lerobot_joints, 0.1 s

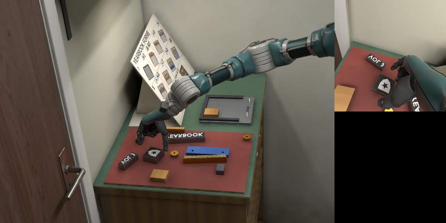R joints 61 32 -67 79 34 -68 78, 698 -117 64, 10 22 -97, 91 -42 -1, 54, tips 15 -1 124, 15 94 126, 6 43 74, -10 41 66, -21 39 60. Torso joints 737. Base. Camera 476 1349 1096, 9 -85 -52, -99 -6 -9
{"j1.pos": 61.4, "j2.pos": 31.7, "j3.pos": -67.0, "j4.pos": 79.4, "j5.pos": 33.8, "j6.pos": -67.7, "j7.pos": 77.8, "grip.pos": 57, "thumb_x.pos": 14.8, "thumb_y.pos": -0.7, "thumb_z.pos": 124.3, "index_x.pos": 15.1, "index_y.pos": 94.1, "index_z.pos": 125.5, "middle_x.pos": 6.4, "middle_y.pos": 43.3, "middle_z.pos": 73.7, "ring_x.pos": -9.6, "ring_y.pos": 40.5, "ring_z.pos": 65.7, "little_x.pos": -21.1, "little_y.pos": 39.1, "little_z.pos": 59.6, "t1.pos": 736.7, "forward.pos": 0.0, "left.pos": 0.0, "turn_left.pos": 0.0}

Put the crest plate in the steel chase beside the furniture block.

{"j1.pos": 61.3, "j2.pos": 31.7, "j3.pos": -67.1, "j4.pos": 79.2, "j5.pos": 33.7, "j6.pos": -67.5, "j7.pos": 77.7, "grip.pos": 57, "thumb_x.pos": 14.9, "thumb_y.pos": -1.2, "thumb_z.pos": 124.3, "index_x.pos": 15.1, "index_y.pos": 94.3, "index_z.pos": 125.5, "middle_x.pos": 6.4, "middle_y.pos": 43.3, "middle_z.pos": 73.8, "ring_x.pos": -9.6, "ring_y.pos": 40.6, "ring_z.pos": 65.5, "little_x.pos": -20.8, "little_y.pos": 39.2, "little_z.pos": 59.7, "t1.pos": 736.7, "forward.pos": -0.1, "left.pos": 0.0, "turn_left.pos": 0.0}
